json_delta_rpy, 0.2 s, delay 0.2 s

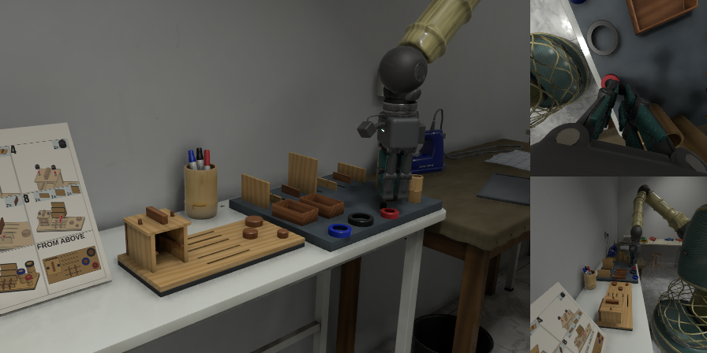R 506 -130 69, 0 -2 -100, 76 -65 2, 12. Camera 21 766 377, 65 -71 -28, -73 -68 2

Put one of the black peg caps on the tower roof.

{"arm": {"position": {"x": 14.5, "y": 43.7, "z": 6.7}, "rotation": {"roll": 0.2, "pitch": -0.2, "yaw": 3.5}, "grip": 0.00}}
